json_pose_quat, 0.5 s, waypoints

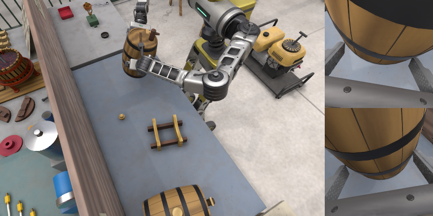R 392 -150 993, 47 71 -51, 88 -36 31, 110. L 449 -6 999, -3 -69 -72, -88 37 -31, 110. Base. Camera 626 641 1708, -21 -46 -86, -89 45 -1
{"right": {"position": [0.392, -0.150, 0.993], "rotation": [0.150, -0.679, -0.544, -0.469], "gripper": 0.110}, "left": {"position": [0.449, -0.006, 0.999], "rotation": [0.203, 0.468, -0.802, 0.312], "gripper": 0.110}, "base": [0.000, 0.000, 0.000]}

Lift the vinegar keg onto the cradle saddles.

{"right": {"position": [0.421, -0.072, 1.024], "rotation": [0.095, -0.619, -0.575, -0.527]}, "left": {"position": [0.464, 0.041, 1.027], "rotation": [0.161, 0.424, -0.802, 0.388]}}
